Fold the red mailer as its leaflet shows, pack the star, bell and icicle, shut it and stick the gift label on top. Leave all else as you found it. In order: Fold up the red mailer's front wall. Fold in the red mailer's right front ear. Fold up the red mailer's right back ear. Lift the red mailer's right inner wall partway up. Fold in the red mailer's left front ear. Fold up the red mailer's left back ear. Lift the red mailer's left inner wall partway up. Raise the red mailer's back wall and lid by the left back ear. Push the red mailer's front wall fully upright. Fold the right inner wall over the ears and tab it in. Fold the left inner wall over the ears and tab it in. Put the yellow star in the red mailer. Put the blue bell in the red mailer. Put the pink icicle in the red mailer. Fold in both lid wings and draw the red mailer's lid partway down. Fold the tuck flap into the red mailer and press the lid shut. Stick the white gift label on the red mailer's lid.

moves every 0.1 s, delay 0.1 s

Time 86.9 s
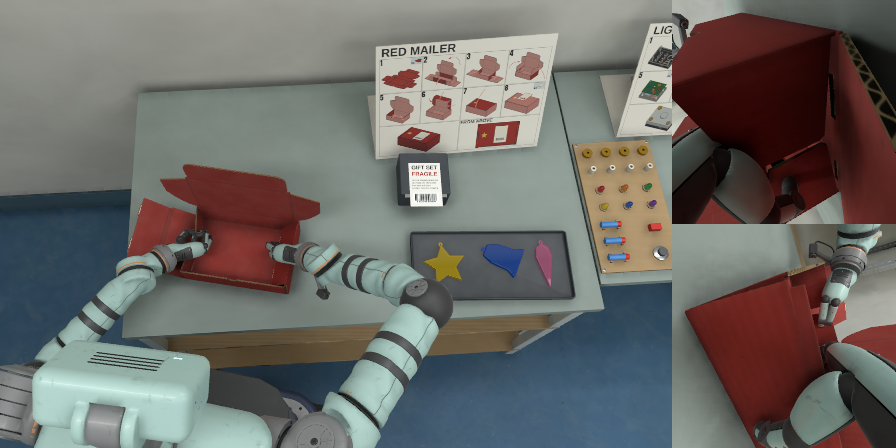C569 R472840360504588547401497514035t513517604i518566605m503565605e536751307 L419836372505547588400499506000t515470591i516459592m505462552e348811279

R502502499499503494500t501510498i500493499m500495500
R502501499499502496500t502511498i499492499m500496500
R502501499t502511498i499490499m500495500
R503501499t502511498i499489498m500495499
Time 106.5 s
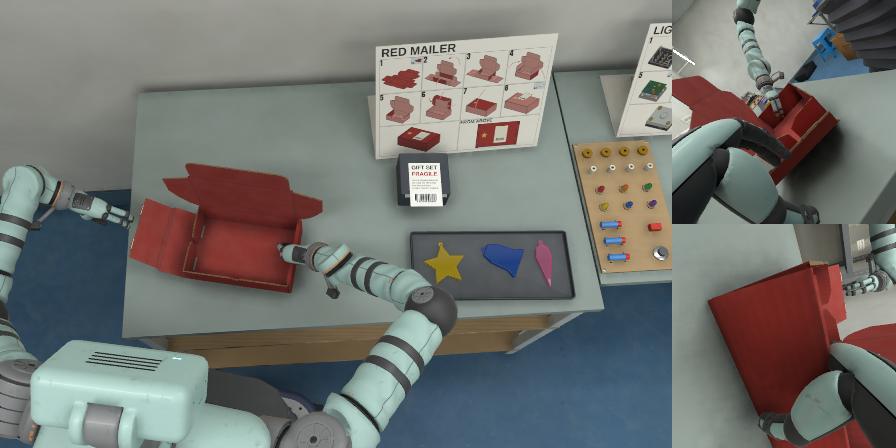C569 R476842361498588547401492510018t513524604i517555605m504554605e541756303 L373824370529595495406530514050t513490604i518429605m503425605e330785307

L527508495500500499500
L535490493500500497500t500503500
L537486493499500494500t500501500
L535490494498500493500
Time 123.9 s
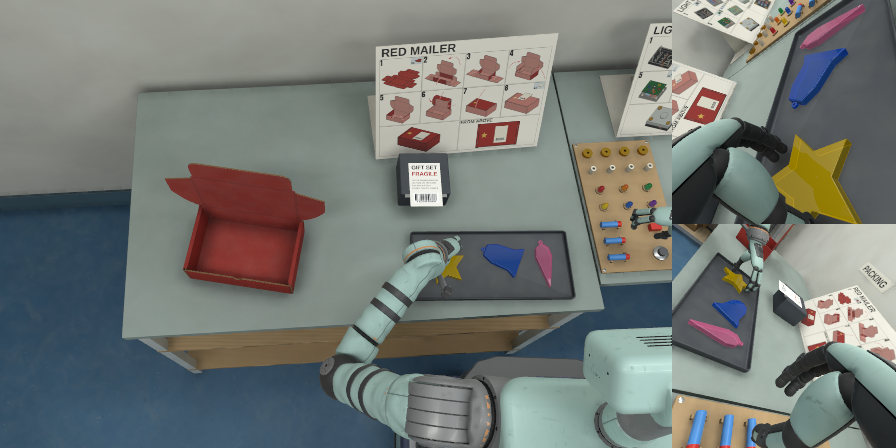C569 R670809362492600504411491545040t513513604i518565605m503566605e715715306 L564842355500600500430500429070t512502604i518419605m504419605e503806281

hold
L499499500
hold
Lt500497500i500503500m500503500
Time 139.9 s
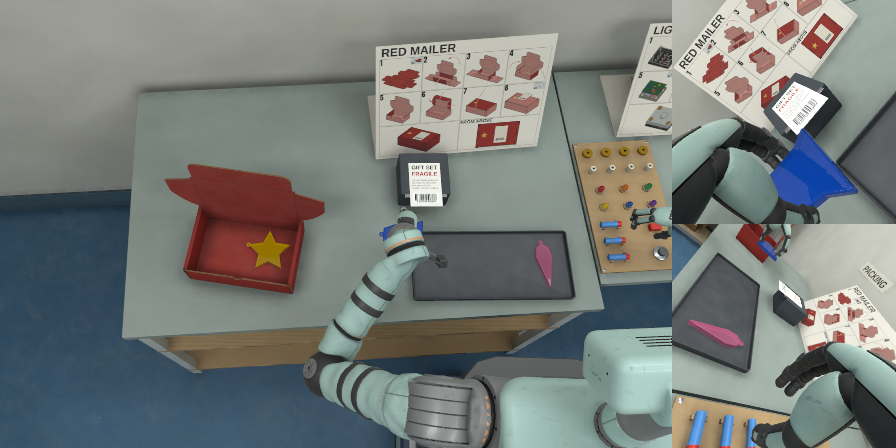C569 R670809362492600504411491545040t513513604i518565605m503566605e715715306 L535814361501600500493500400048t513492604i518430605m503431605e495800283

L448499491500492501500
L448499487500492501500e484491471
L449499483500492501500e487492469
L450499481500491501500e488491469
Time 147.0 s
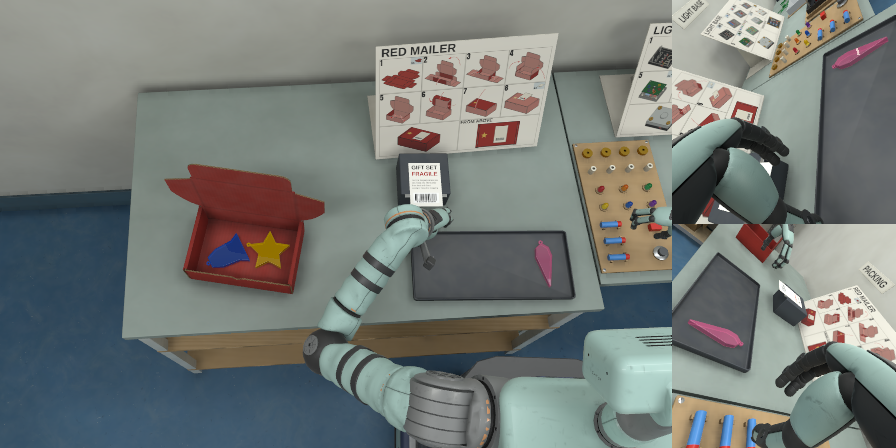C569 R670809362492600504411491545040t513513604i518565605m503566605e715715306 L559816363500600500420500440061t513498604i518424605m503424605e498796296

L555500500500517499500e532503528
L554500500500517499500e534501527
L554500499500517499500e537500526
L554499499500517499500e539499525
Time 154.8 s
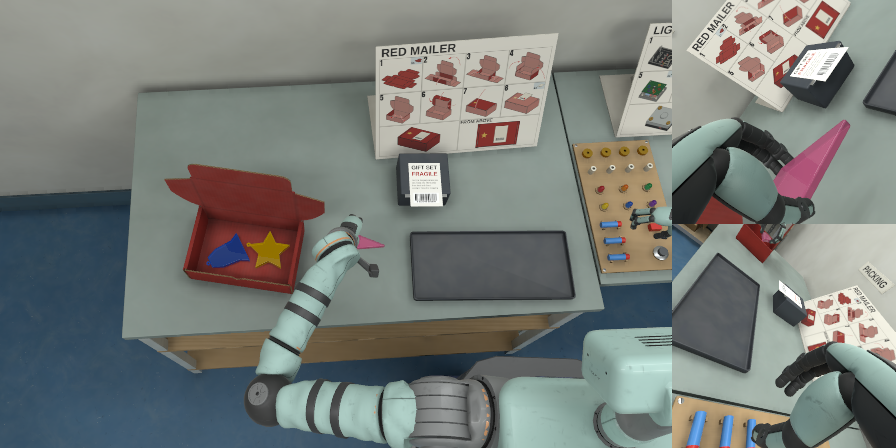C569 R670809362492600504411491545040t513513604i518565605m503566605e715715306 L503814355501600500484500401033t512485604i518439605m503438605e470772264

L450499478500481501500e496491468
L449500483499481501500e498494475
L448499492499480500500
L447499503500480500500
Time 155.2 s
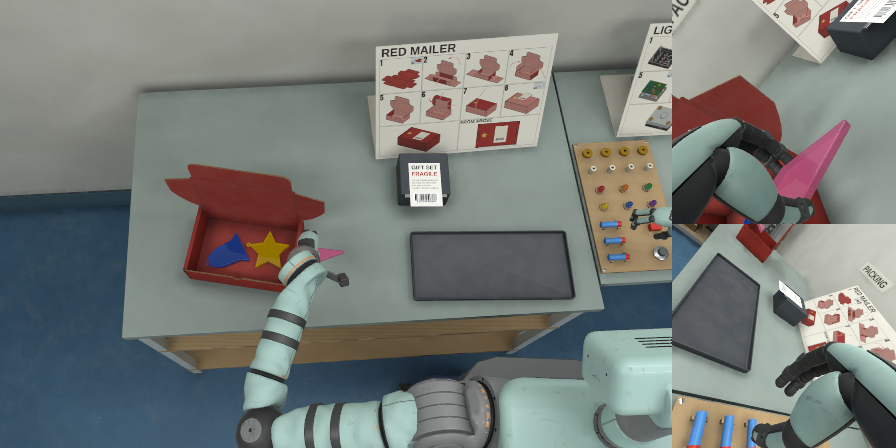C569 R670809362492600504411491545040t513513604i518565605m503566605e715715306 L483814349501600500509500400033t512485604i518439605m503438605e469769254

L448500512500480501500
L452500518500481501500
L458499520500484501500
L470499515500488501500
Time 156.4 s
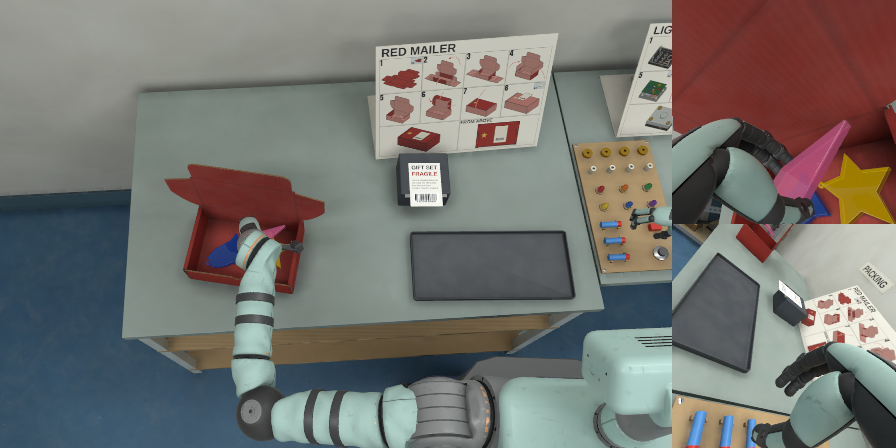C569 R670809362492600504411491545040t513513604i518565605m503566605e715715306 L455815358500600500544500410033t512485604i518439605m503438605e468769262

hold
hold
L501515500
L501533501
L501538503
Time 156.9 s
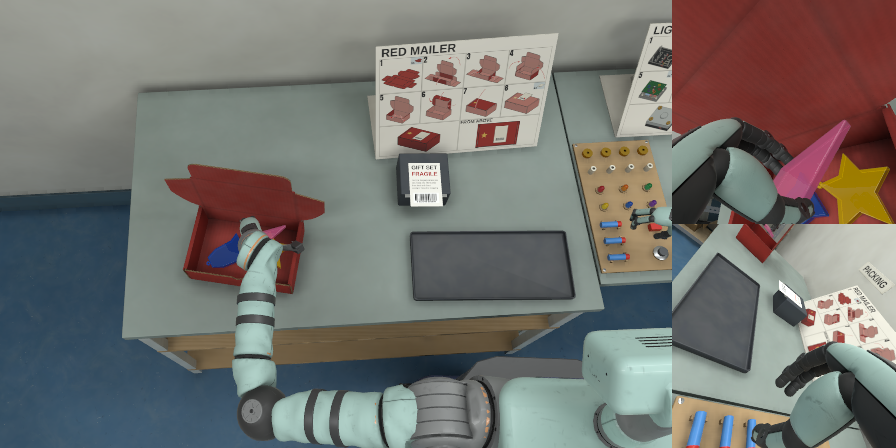C569 R670809362492600504411491545040t513513604i518565605m503566605e715715306 L456818358500600500544499410033t512485604i518439605m503438605e469771263

L501537504
L502531504
L502525503t502486497m501505498
L501518501
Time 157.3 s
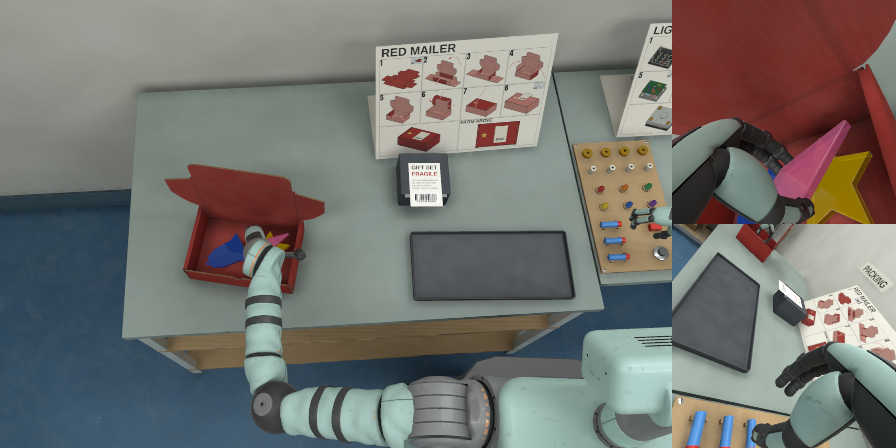C569 R670809362492600504411491545040t513513604i518565605m503566605e715715306 L456835360501600500544499410033t512485604i518439605m503438605e474780266

L501510501
L501503500
L500500499
hold
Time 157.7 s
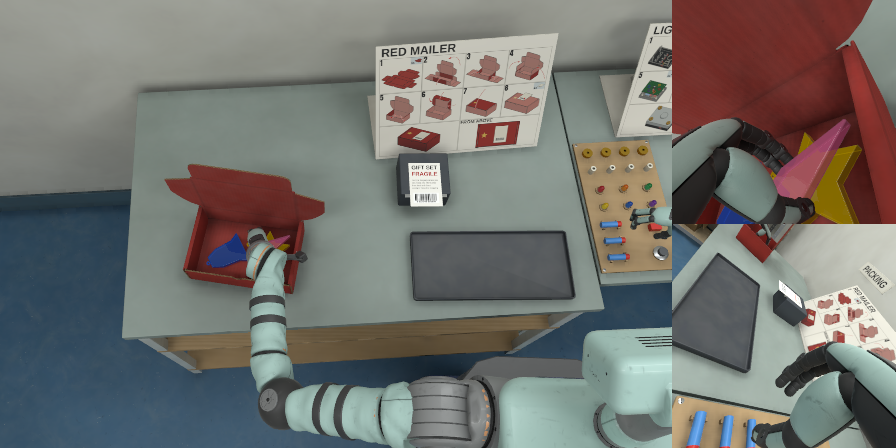C569 R670809362492600504411491545040t513513604i518565605m503566605e715715306 L456841361500600500544500410033t513485604i518439605m504438605e476783267

hold
Rt500494500i500506500m500505500 L500499499t501493499i500504499m500503499
Rt500488500i500512500m500511500 L500498499t500499500i500500501m500500501
Rt500483500i500516500m500516500 L500496499t500501500i500499500m500499500
Rt500483500i500516500m500517501 L500491499t500501500i500498500m500498500
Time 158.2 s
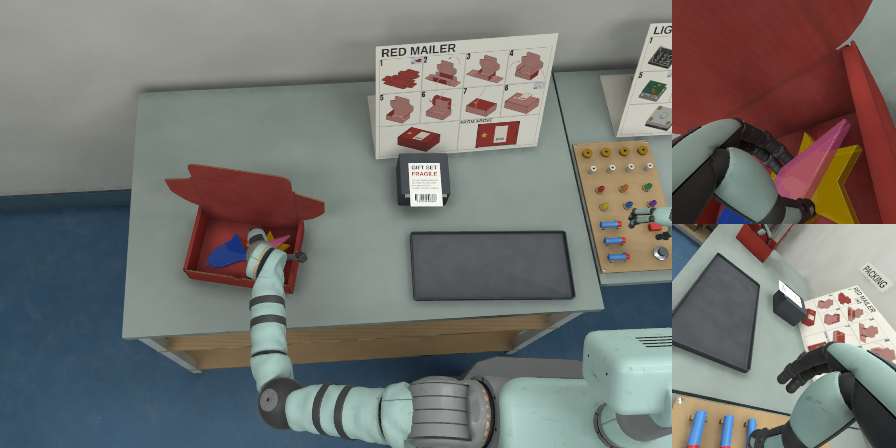C569 R670809362492600504411491545055t513506604i518574605m503573605e715715306 L456840361500600500544500410036t513486604i518438606m503437605e476783267

Rm500512500 L500474496t500502500m500498500
Rt500494499i500505499 L501458493500501500500t500503500i500497500m500497500
L510452489501507500500t500508500i500491500m500492500e487477485
L521455485501515500500t500513500i500486500m500487500e488476480
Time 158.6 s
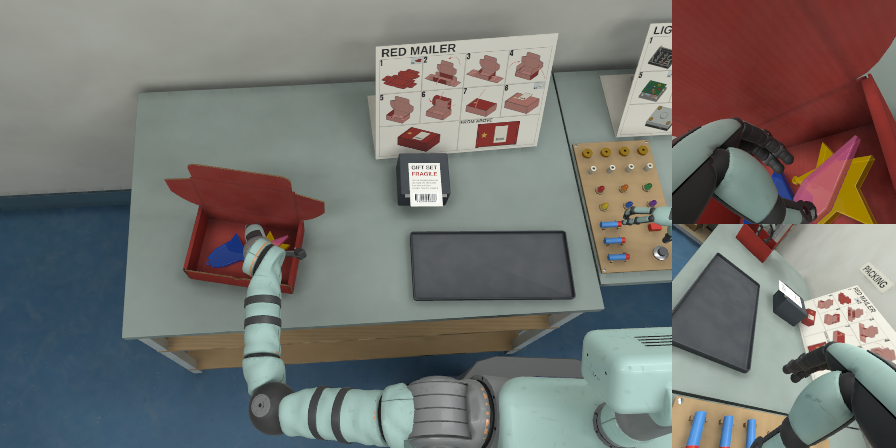C569 R670809362492600504411491545080t513492604i518586605m503587605e715715306 L457828359500600500542500409041t512488604i518435605m503435605e472778265

L534468481502525499500t500516500i500483500m500483500e491479476
L545481479502533499500t500515499i500485500m500483500e495485476
L550486478502536499500i499490499e497489479
L551488478502537499500
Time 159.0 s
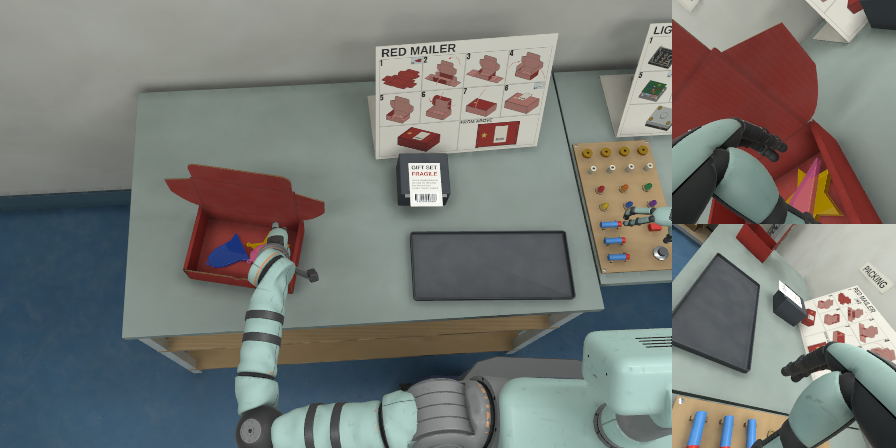C569 R670809362492600504411491545080t513491604i518584606m503588605e715715306 L476815349501600503496503400080t512507604i518414605m503414606e468768252

L552489478503537498500
L551489478503537498500i500499500
L549489478502535498500
L543490481502531498500e501503503
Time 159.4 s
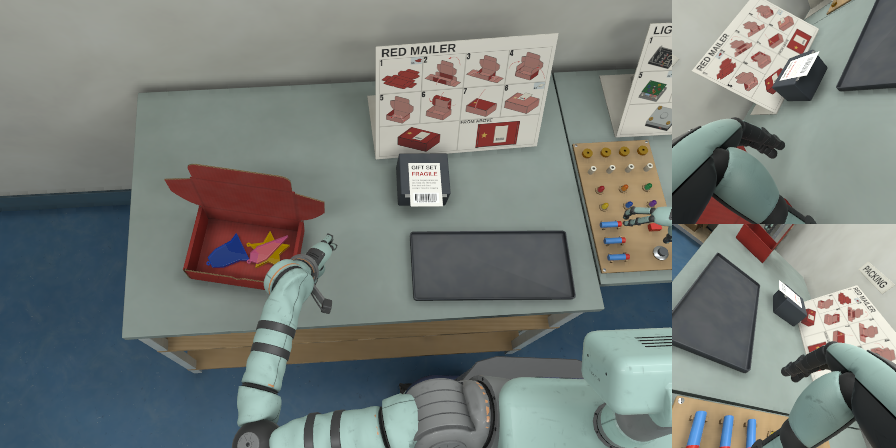C569 R670809362492600504411491545080t513491604i518584606m503588605e715715306 L495812342504600506450507413080t512508604i517412605m503412605e468766248

L526494488502519499500
L509497496501507499500
hold
hold
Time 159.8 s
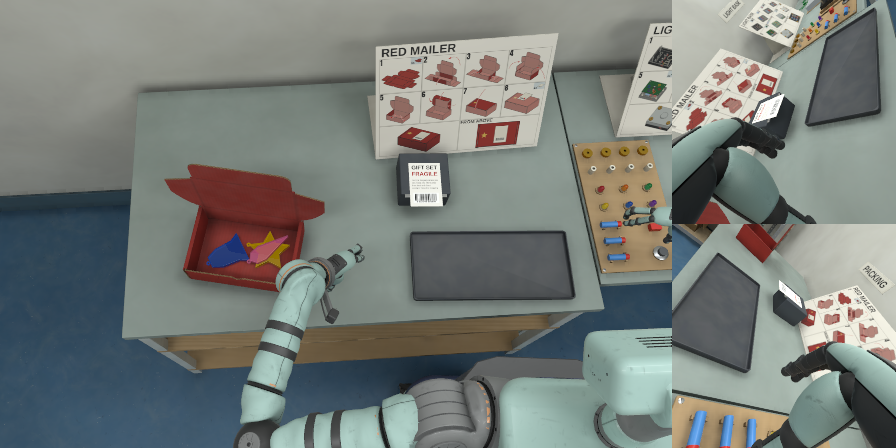C569 R670809362492600504411491545080t513491604i518584606m503588605e715715306 L504810338506600506432509427080t512509604i518413605m503412605e468766249

hold
R499498503502500500500
R496495512506501499500
R493492524511502499500e496504507
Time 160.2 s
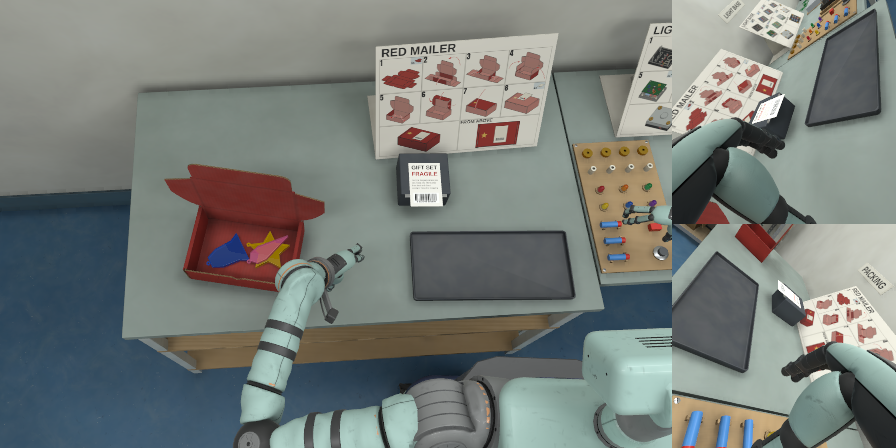C569 R670809364493600506411490545080t513491604i518584606m503588605e715715306 L504810338506600506432509427080t512509604i518413605m503412605e468766249

R490488537516503498500e495506509
R488484547520504495500e495509510 L500499499
R487481552522506493500e493512513
R488477554522509491500
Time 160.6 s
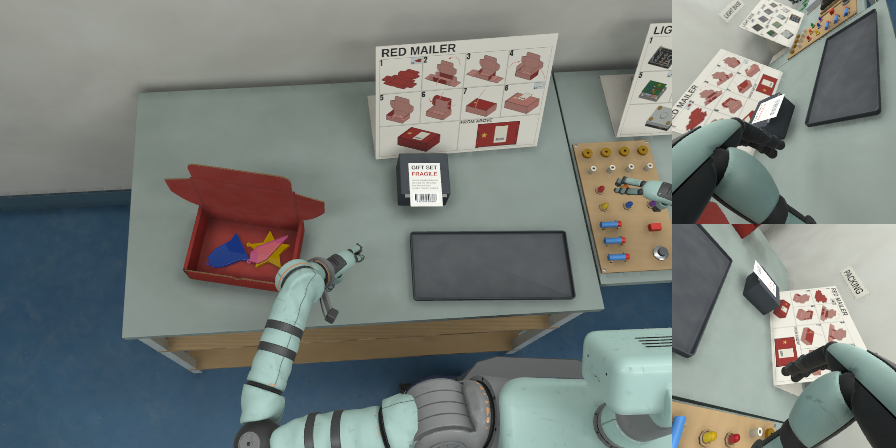C569 R665804383499595531413484547080t513491604i518584606m503588605e713718309 L504810338506600506432509427080t512509604i518413605m503412605e468766249

R491477551518511488500e491518515 Le500501501
R494480545513513486500e491522515
R495485533505512484500e491524514
R495491519496509484500e490524513
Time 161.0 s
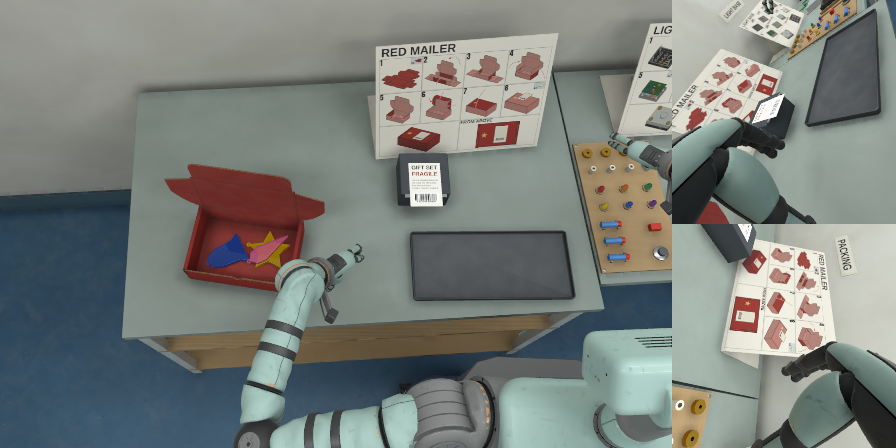C569 R662795404523584549419488557080t513491604i518584606m503588605e708724316 L504810338506600506432509427080t512509604i518413605m503412605e468767249

R492497503487503486500e489527513
R486501489480495489500e489528512
R479502478476486493500e489528510
R474499470474477499500e489529508
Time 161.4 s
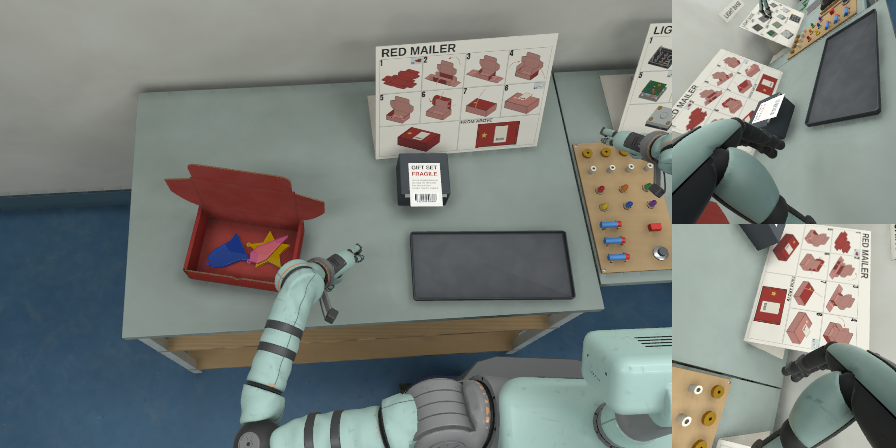C569 R656795402539588527417521551080t513491604i518585606m503588605e703738323 L504810338506600506432509427080t512509604i518413605m503412605e468767249

R473493467476470505500e489528506
R475488467480465511500e490528504
R479485470486463516500e490526503
R484483474492464519500e491523502
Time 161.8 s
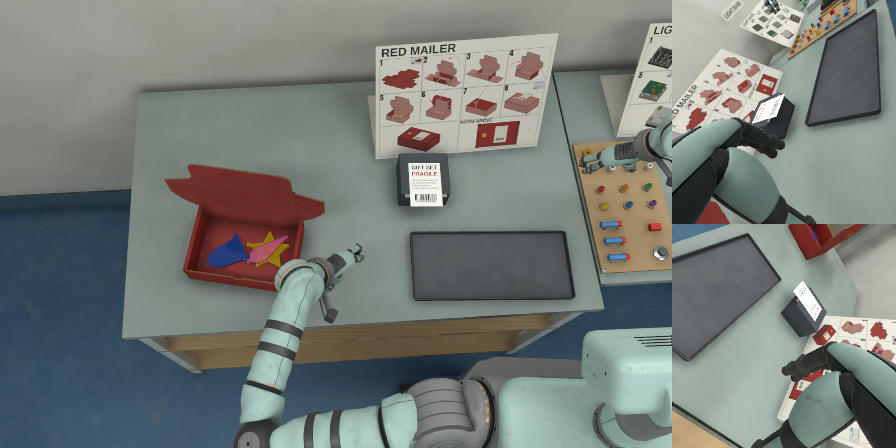C569 R644791388515598514401515497080t513491604i518585606m503588605e699750324 L504810338506600506432509427080t512509604i518413605m503412605e468766248

R489482479497468520500e493520501
R493485484500474518500e494517500
R496488489502481514500e495512500
R498491493502488510500e496507500
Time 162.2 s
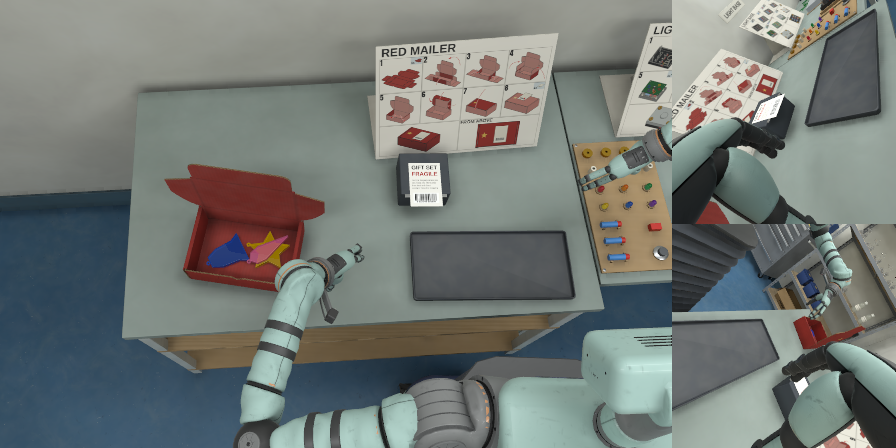C569 R639785381483598513410490457080t513491604i518585606m503588605e697757324 L504810338506600506432509427080t512509604i518413605m503412605e468767249

R500495496
R501498498500499501500
hold
hold
hold
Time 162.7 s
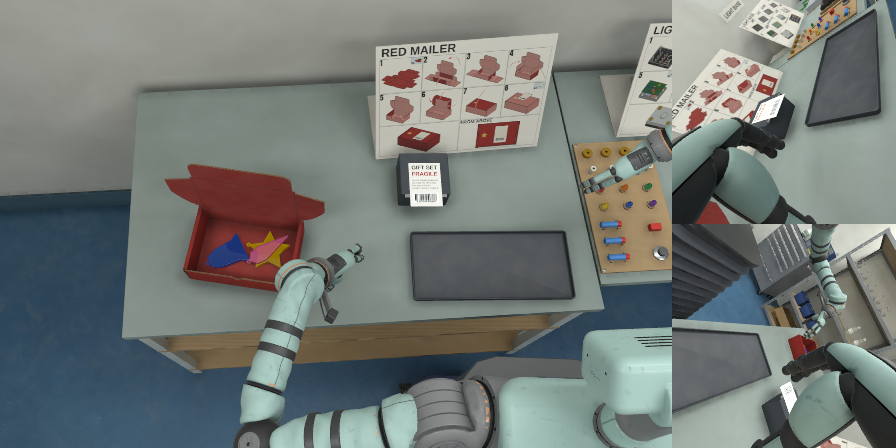C569 R639784380478597513413486453080t513491604i518586605m503588605e697758324 L504810338506600506432509427080t512509604i518413605m503412605e468767248

B500501500
B499506499
B498513499
B497519498
B497525498
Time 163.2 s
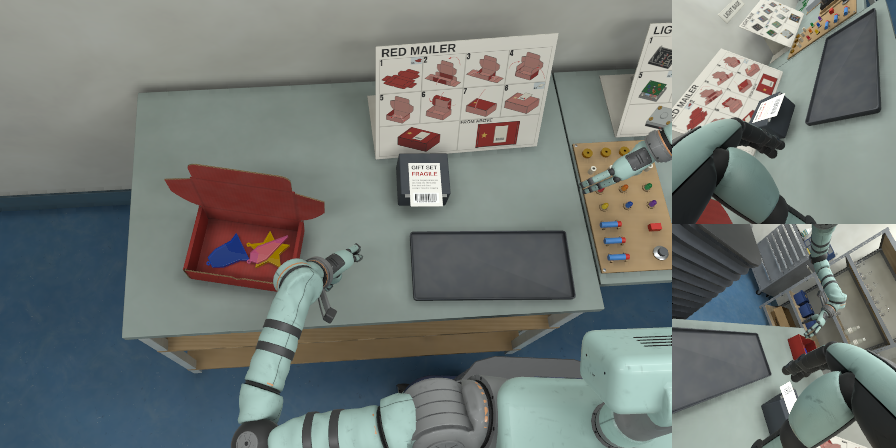C569 R637784380477597513413486453080t513491604i518586605m503588605e694758323 L503809338506600506432509427080t512509604i518413605m503412605e466766248

B496531497
B495537496
B494543496
B493548496
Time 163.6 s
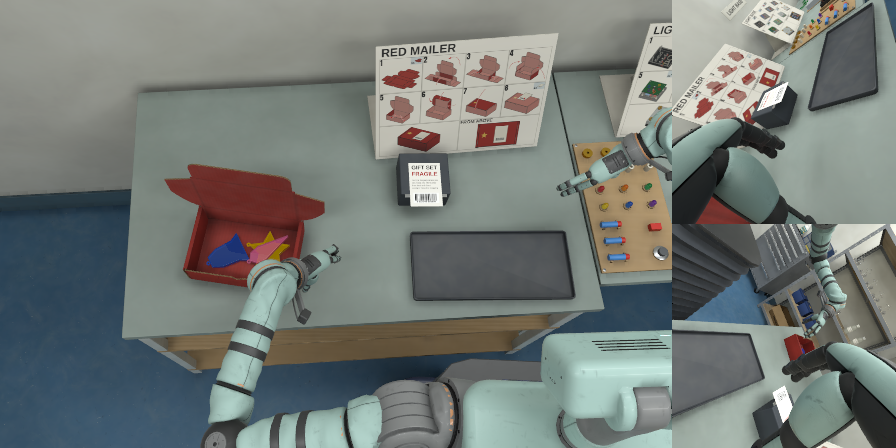C569 R622784378478597513412486454080t513491604i518586605m503588605e677758320 L487810337506600506431509428080t512509604i518413605m503412605e447766248

B492552495
B492556495
B492560494
B491563494
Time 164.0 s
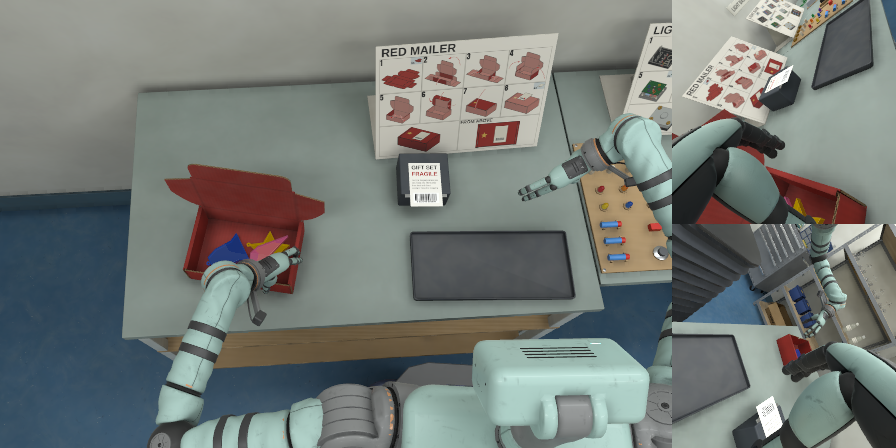C569 R600784375478597513412486455080t513491604i518586605m503588605e653758316 L465810336506600506430509429080t512509604i518413605m503412605e422766248

B491566494
B491568494
B490569493
B490570493
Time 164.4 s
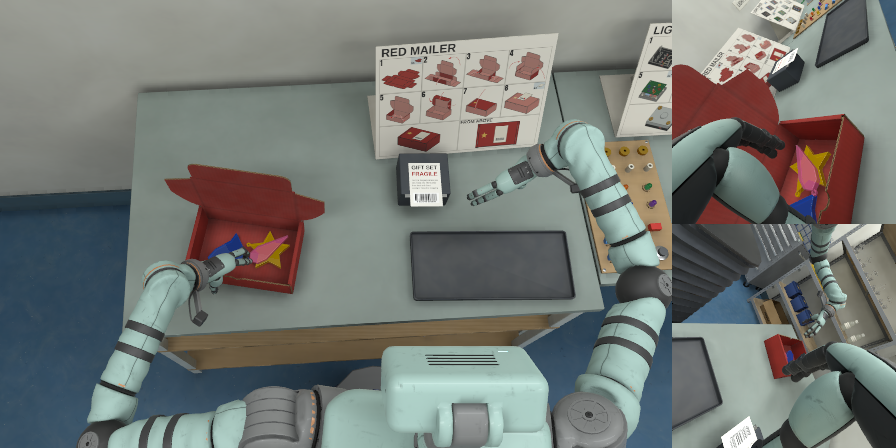C569 R573784372478597514411486457080t513491604i518586605m503588605e624758312 L436810336507600506429509431080t512509604i518413605m503412605e392766249

B490571493
B490571493
B490570494
B491568494
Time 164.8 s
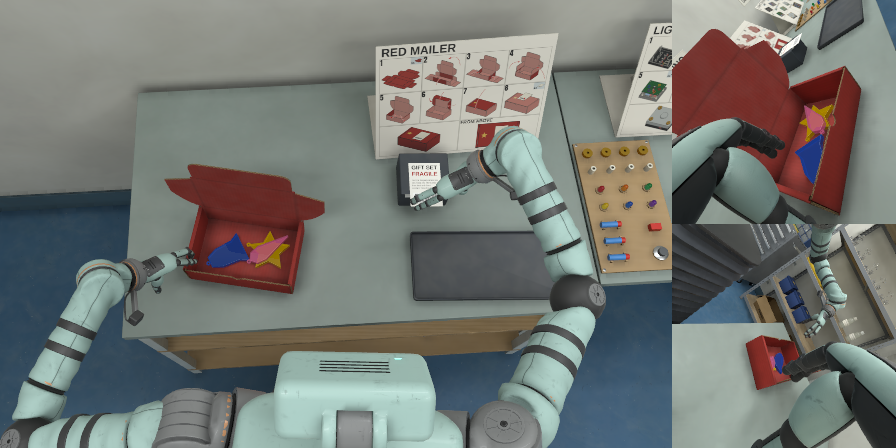C569 R547784369479597514410486459080t513491604i518586605m503588605e602758309 L410810336507600506427509432080t512509604i518413605m503412605e369767249

B491566494
B491563494
B492559494
B492556494
